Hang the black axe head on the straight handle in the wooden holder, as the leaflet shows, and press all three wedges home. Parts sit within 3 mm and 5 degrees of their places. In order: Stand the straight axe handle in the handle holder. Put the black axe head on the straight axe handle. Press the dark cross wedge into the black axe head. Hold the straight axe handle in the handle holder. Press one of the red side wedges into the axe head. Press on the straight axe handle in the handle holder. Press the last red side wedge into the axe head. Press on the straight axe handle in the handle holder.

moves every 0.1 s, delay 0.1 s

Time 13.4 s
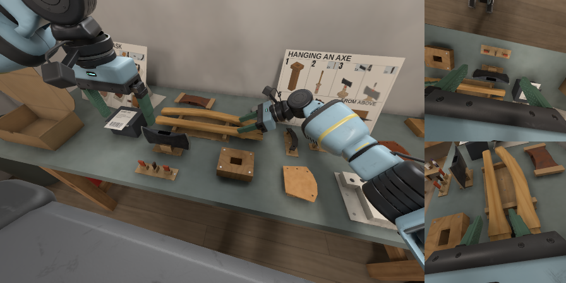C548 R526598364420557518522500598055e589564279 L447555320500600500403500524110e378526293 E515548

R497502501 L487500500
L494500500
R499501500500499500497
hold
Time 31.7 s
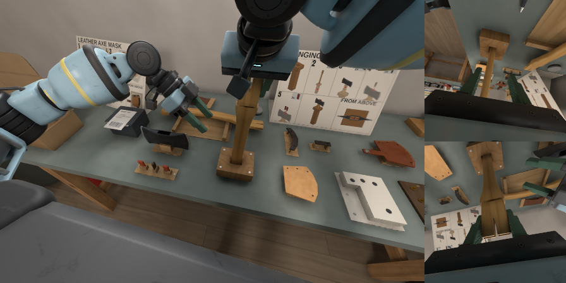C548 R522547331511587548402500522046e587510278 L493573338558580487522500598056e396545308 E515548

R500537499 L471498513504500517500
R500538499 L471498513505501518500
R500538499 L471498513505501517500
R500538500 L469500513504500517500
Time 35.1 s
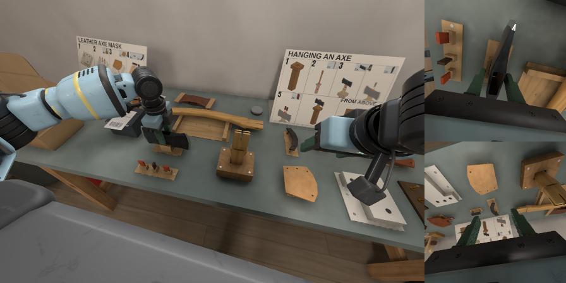C548 R567564303511587548402500521064e632526243 L456605349500600499520501598041e392548305 E515548

R523500491
R511500496
R504500499
hold
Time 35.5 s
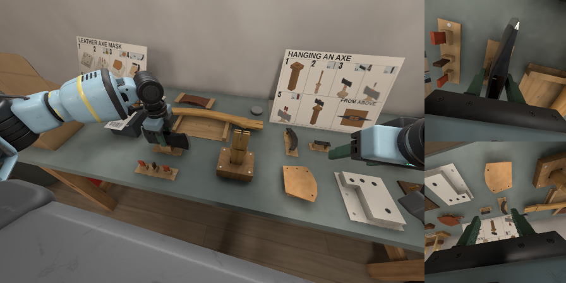C548 R576564300511587548402500521064e636528236 L456606348500600499520501598041e392548305 E515548

hold
L500500500500500500460
hold
L500500500
hold
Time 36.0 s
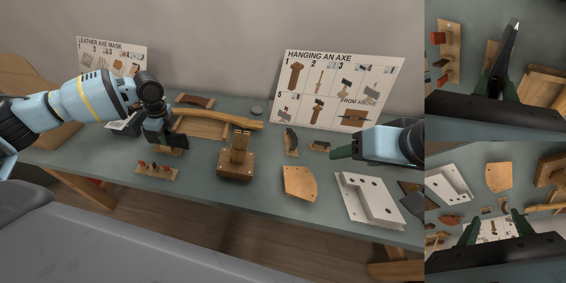C548 R576564300511587548402500522064e636528236 L456606349500600499520501598026e392548305 E515548

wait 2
L500492500
L500477500
L503460500e500481502
L508446499
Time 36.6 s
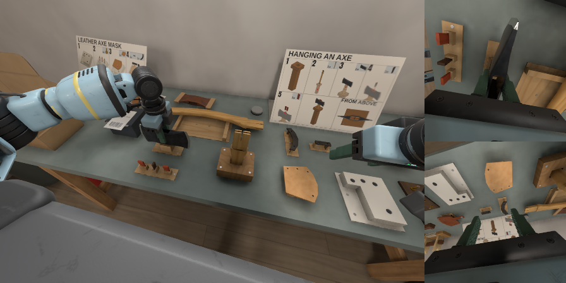C548 R576564300511587548402500522064e636528235 L456598348500600499520501598026e392545305 E515548

L517448497
L530456496
L541465495
L546467495501500500500
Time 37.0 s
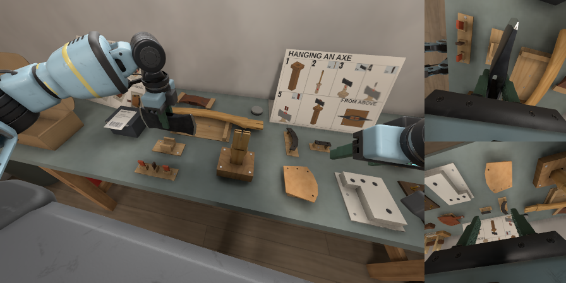C548 R576564300511587548402500522064e636527235 L468580347500600499520501598026e401538310 E515548

L547469493e537484514
L547470493e540482512
L548472493e542483510
L550475492e545485508
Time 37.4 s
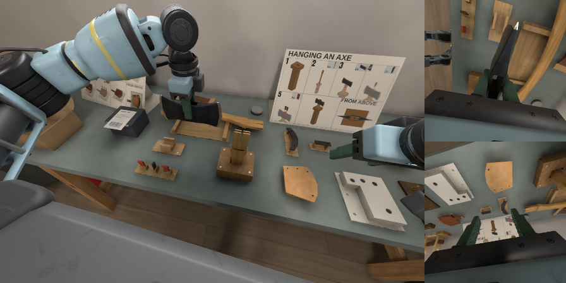C548 R576564300511587548402500522064e636527235 L488569345500600500520500598026e419531316 E515548

L550480490e545487505
L552483489e547488502
L551490488e548493500
L551495487e547494497
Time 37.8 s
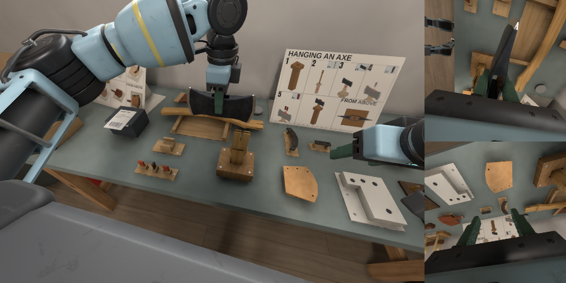C548 R576564300511587548402500522064e636528235 L511563340500600500520500598026e440527318 E515548

L545496489e542495495
L534496491e531494494
L520497494e520498496
L508496498e508499498
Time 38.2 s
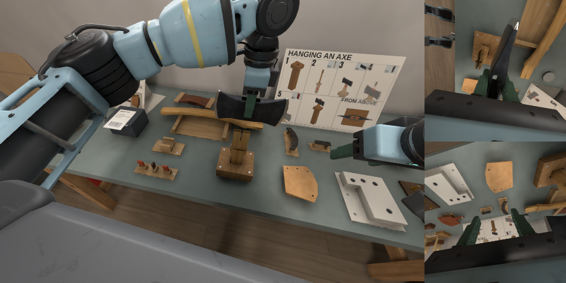C548 R576564300511587548402500522064e636527235 L526563336500600500520500598026e454525316 E515548

Le501498499
hold
hold
L494499492
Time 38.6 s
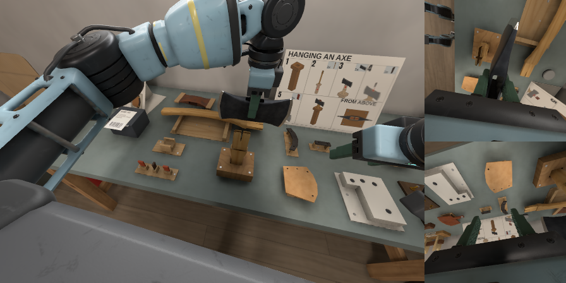C548 R576564300511587548402500522064e636528236 L527564337500600500520500598026e455526316 E515548

L490498485
L487499481
L488500482500501500500
L490501485
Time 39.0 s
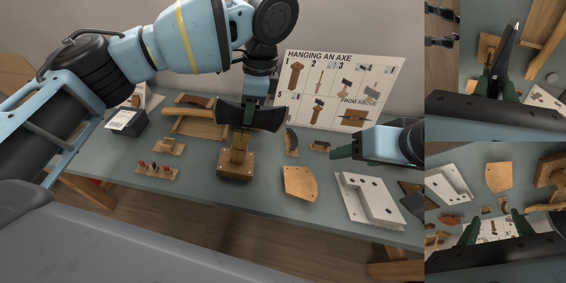C548 R576564300511587548402500522064e636528236 L522565330500600500520500598026e448527317 E515548

L493503489
L496504494
L499504498e497500500
L500501500e499499500
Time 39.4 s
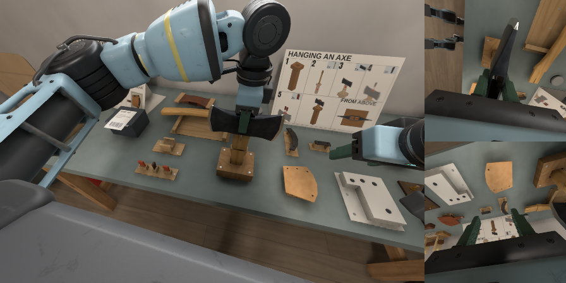C548 R576564300511587548402500522064e636528235 L520568327500600500521500598026e446529318 E515548

Le499499500
hold
hold
hold
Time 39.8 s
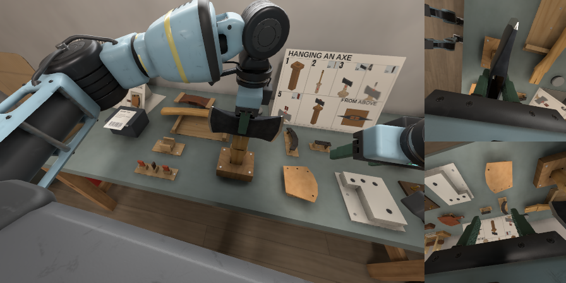C548 R576564300511587548402500522064e636528235 L520568327500600500521500598026e445529318 E515548

hold
L500506499
L500516499
L500521500
L500519500
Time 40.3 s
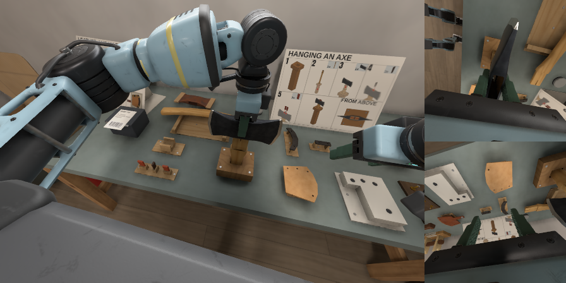C548 R576564300511587548402500522064e636528235 L520574327500600500521500598026e445533318 E515548

L500517499e498508501
L499513499e498506500
L500508499e498504500
L500505499e499502500
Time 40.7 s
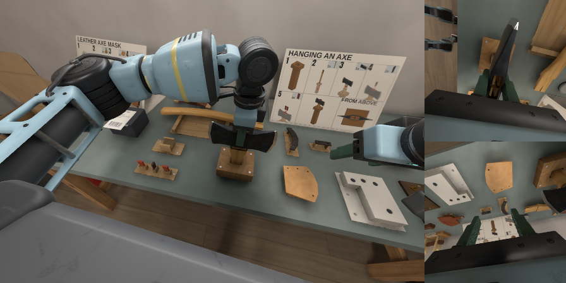C548 R576564300511587548402500522064e636528235 L520582327500600500521500598026e444537318 E515548

Le499502500
L500499500
hold
hold
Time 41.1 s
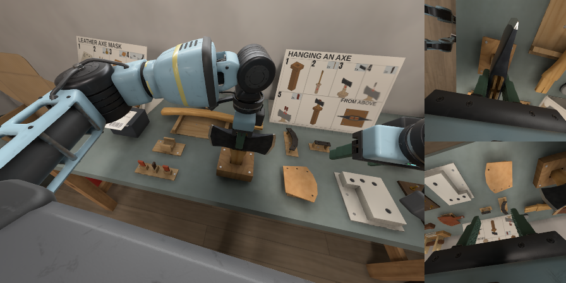C548 R576564300511587548402500522064e636528236 L521584327500600500521500598026e444537319 E515548

L500496500
hold
hold
hold
L500500499500500500510
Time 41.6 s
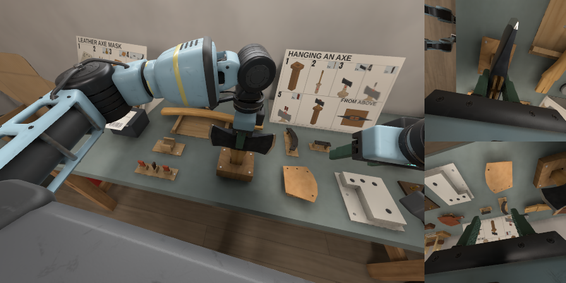C548 R576564300511587548402500522064e636528235 L520584327500600500521500598026e444537318 E515548

L500500500500500500509
hold
hold
L500500500
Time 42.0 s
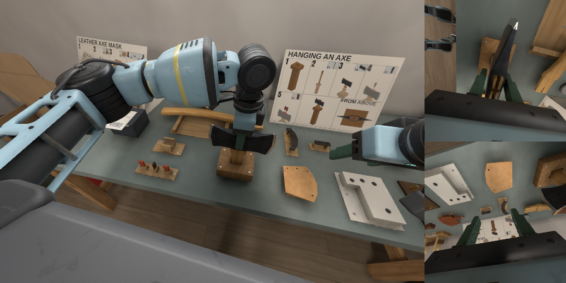C548 R576564300511587548402500522064e636528236 L521584327500600500521500598035e445537319 E515548

L499490499
L499477499
L499466499
L498462499
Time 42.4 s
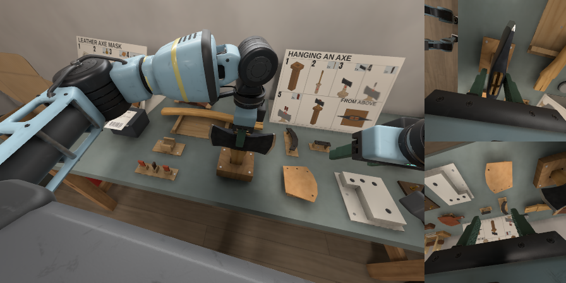C548 R576564300511587548402500522064e636528236 L520577327500600500521500598035e445533318 E515548

L486469497
L471482495500500500497e472486500
L459498494e459493500
L453510493e452502498
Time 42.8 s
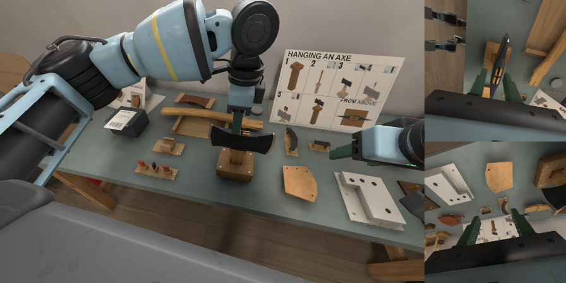C548 R576564300511587548402500522064e636528236 L512566326500600501521499598032e434527318 E515548

L453516492
L453517492
L454519492
L454517492500499500497
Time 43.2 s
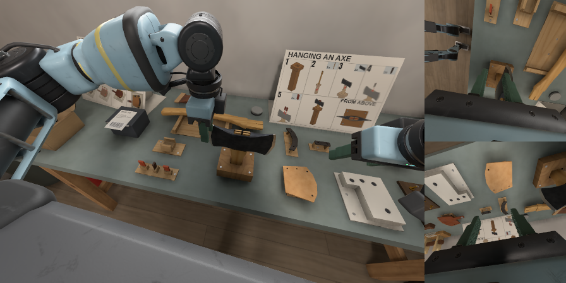C548 R576565300511587548402500522064e636528236 L491573322501600501521499598032e413533315 E515548

L454517492
L454518493499500501500
L456522497
L458526500e461510476
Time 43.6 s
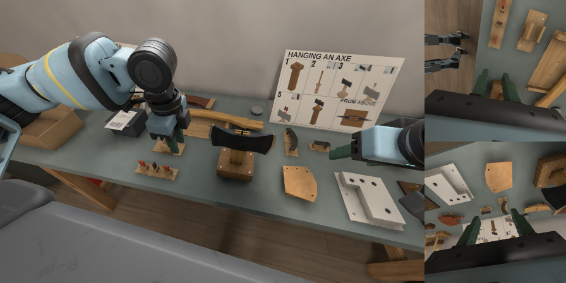C548 R576564300511587548402500522064e636528236 L471581319500600500520500598029e394539307 E515548

L461530503500500500500e464510475
L464532506e470511476
L471528507
L480520505
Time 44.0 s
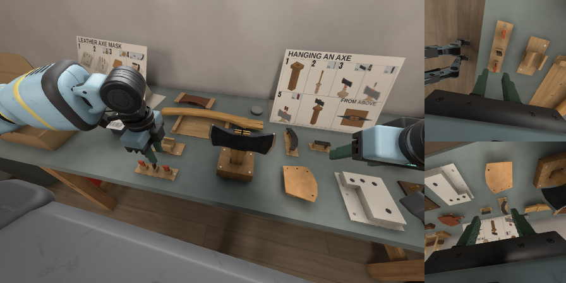C548 R576564300511587548402500522064e636528236 L454594320500600500520500598029e380543296 E515548

L489512503
hold
hold
hold
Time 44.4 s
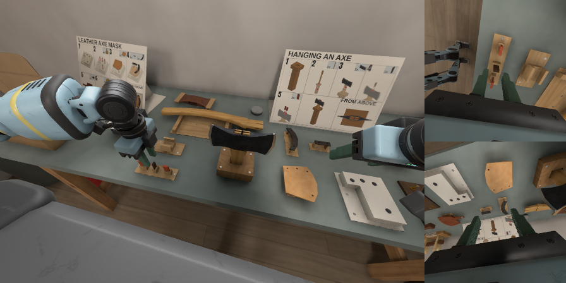C548 R576564300511587548402500522064e636528236 L450599321500600500520500598029e378544294 E515548

hold
L501507501
L502514502500500500497
L502515501
L501513501500500500497
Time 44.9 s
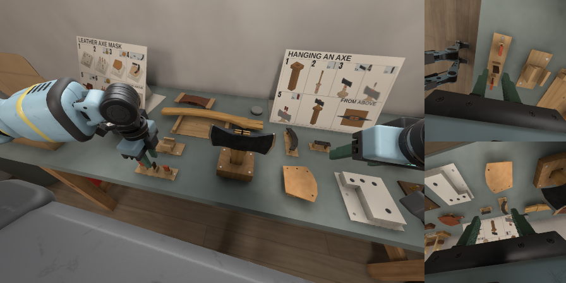C548 R576564300511587548402500522064e636528236 L451602322500600500520500598026e379546295 E515548

L500513500
L500511500
L500507500
hold
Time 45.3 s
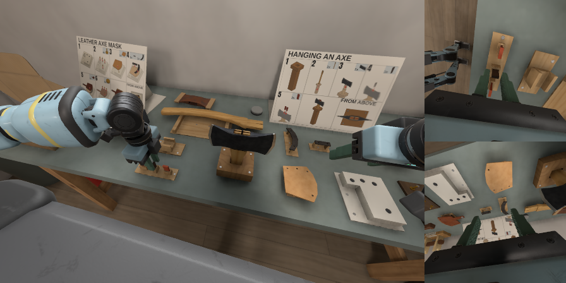C548 R576564300511587548402500522064e636528236 L451607322500600500520500598024e379548295 E515548

hold
hold
L500499500500500499476
hold
hold
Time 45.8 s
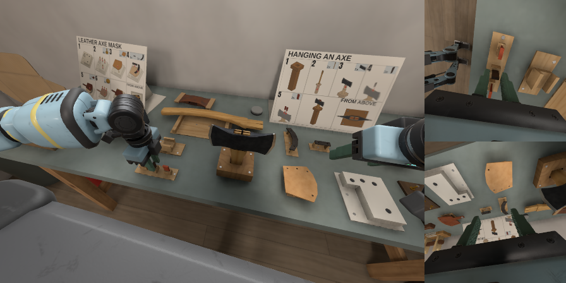C548 R576564300511587548402500522064e636528236 L451608322501600500520500598014e379548294 E515548

hold
L500492500
L500478500
L501465500
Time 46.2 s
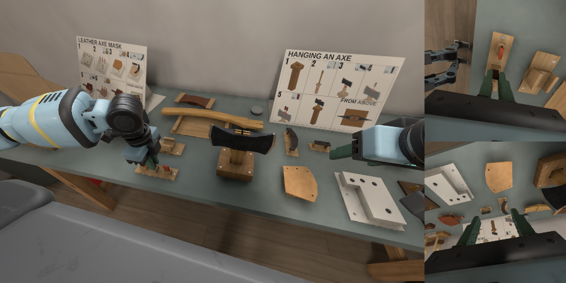C548 R576564300511587548402500522064e636528236 L451605322501600500520500598013e378546294 E515548

L503458501e503483504
L511457502e512482511
L522458503e520484518
L531462504e528485523
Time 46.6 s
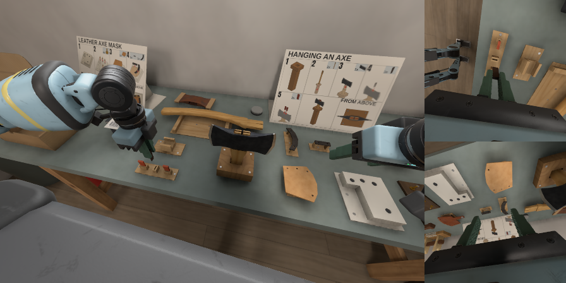C548 R576564300511587548402500522064e636528236 L454587323501600500520500598013e383539299 E515548

L537465506e533485525
L541466506500500499500e537484524
L541467506e538483521
L542468506500500499500
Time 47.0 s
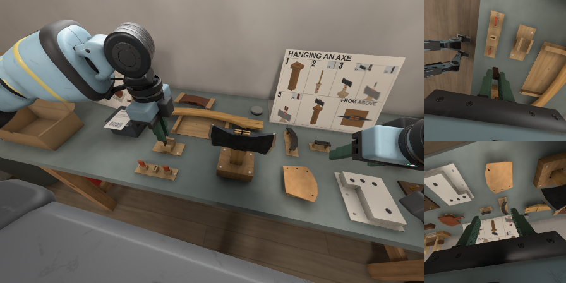C548 R576564300511587548402500522064e636528236 L471571325502600500520500598013e399532309 E515548

L543471505500501498500
L545474504
L548481503e544477509
L551488501e547476506
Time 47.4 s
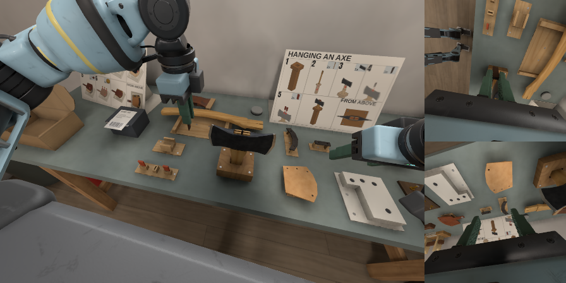C548 R576564300511587548402500522064e636528236 L490559327503600499521500598013e418524315 E515548

L552493500e549483504
L552498498e550493503
L550501498e547495500
L539506499
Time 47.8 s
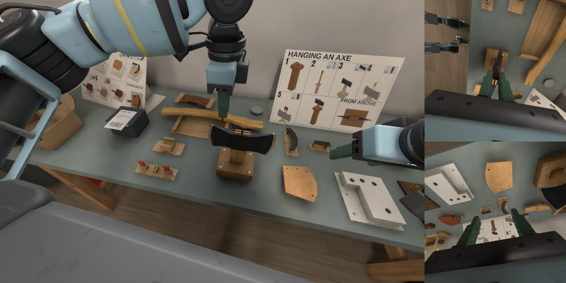C548 R576564300511587548402500522064e636528236 L513557327503600499521500598013e439519316 E515548

L521511500
L506514500
hold
L500501500
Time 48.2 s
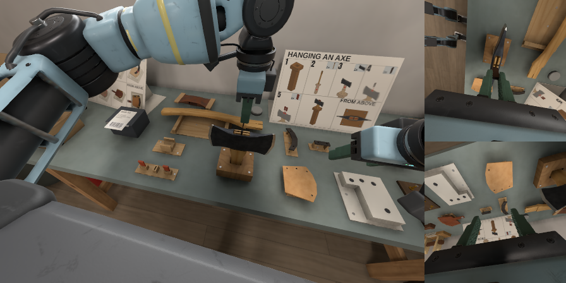C548 R576565300511587548402500522064e636528236 L521561327503600499521500598013e444521317 E515548

hold
hold
L500504501500499499500
L500508502
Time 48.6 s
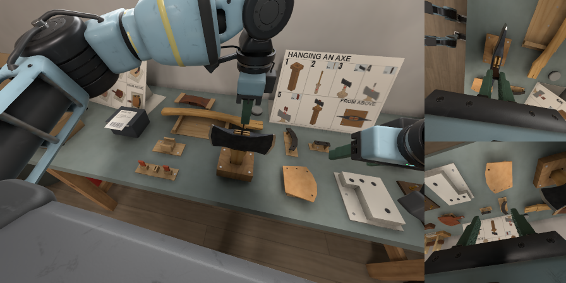C548 R576565300511587548402500522064e636528236 L521561327504600500521500598013e444521317 E515548

L500509501
L501508500
L501508500
L500507500
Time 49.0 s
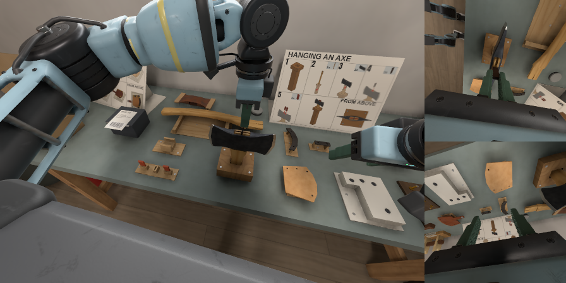C548 R576564300511587548402500522064e636528236 L521565328504600500520500598013e444524317 E515548

L500505500
hold
L500500500
hold
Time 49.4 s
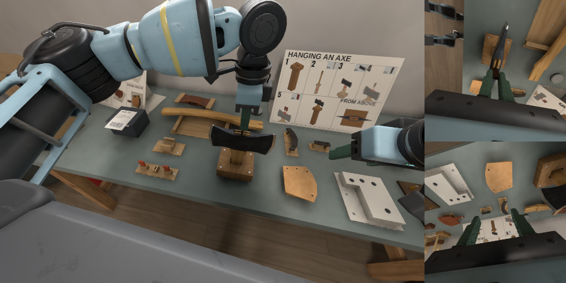C548 R576564300511587548402500522064e636528236 L521567328504600500520500598013e444524317 E515548

L500501500
L500506500
L500511500
L500513500
L500512500
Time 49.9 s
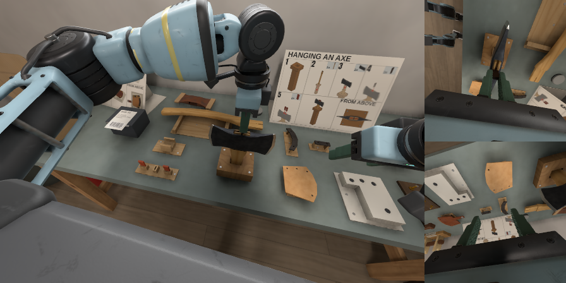C548 R576564300511587548402500522064e636528236 L521571328504600500520500598013e443527318 E515548

L500510500
L500509500
L500512500499500500500
L499515500
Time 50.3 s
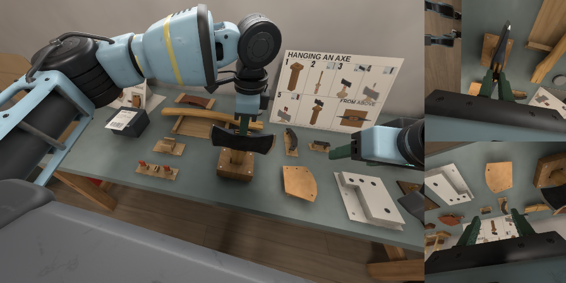C548 R576565300511587548402500522064e636528236 L522573328505600500520499598014e443528319 E515548

L499514501
hold
hold
L500506500
L500501500500500501510e501497500
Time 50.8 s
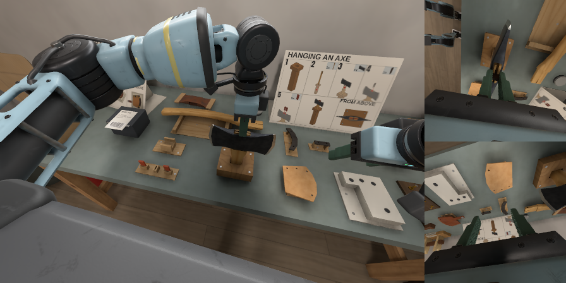C548 R576565300511587548402500522064e636528236 L521573328505600499520500598014e443528318 E515548

L500500501500500500509e501497500
Le500498500
L500498500
L500497500
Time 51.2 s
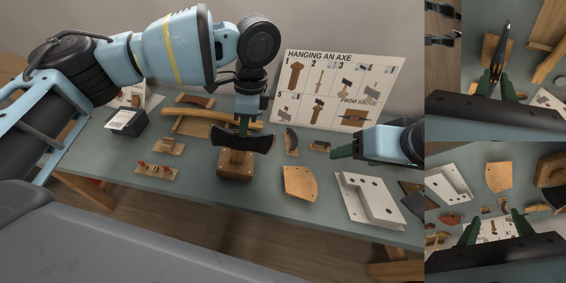C548 R576564300511587548402500522064e636528236 L521572327505600499520500598023e443527318 E515548

L500484500
L497473499
L484478495500500501500
L469492492
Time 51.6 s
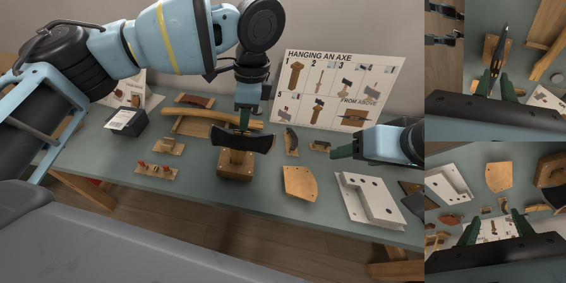C548 R576564300511587548402500522064e636528236 L518564326504600499520500598023e441523317 E515548

L458508490500500501500e460503500
L454519489500500502500e454507498
L454524488
L455525488500500502497
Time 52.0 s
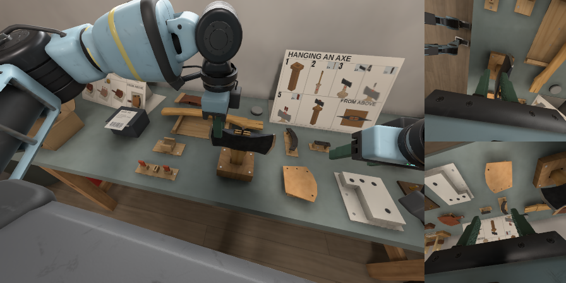C548 R576565300511587548402500522064e636528236 L500571322503600500520499598023e422527317 E515548

L454525489
L454525490
R500500500 L455528493499500501500
L457531497
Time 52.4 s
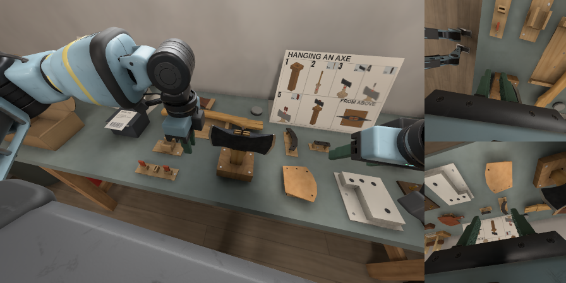C548 R576565300511587548402500522064e636528236 L480583318501600500520500598020e403534311 E515548

L461533502500500501500e464514482
L463534506e467513481
L472528506e475511484
L480520505
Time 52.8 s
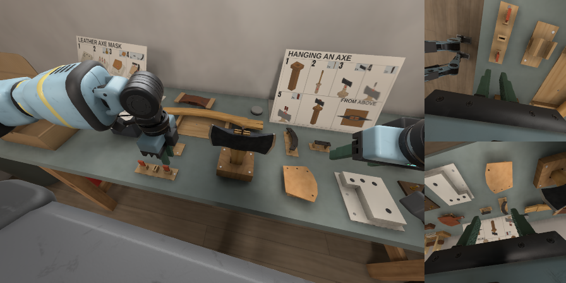C548 R576564300511587548402500522064e636528236 L464596319501600500520500598020e388540303 E515548

L489511503
hold
hold
L501500500
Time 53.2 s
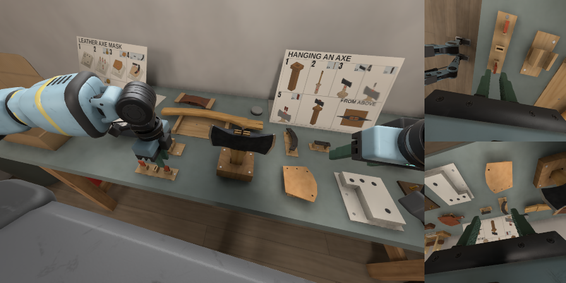C548 R576564300511587548402500522064e636528236 L461599320500600500520500598020e386541301 E515548

hold
hold
L501507500
L502514499
L502516499
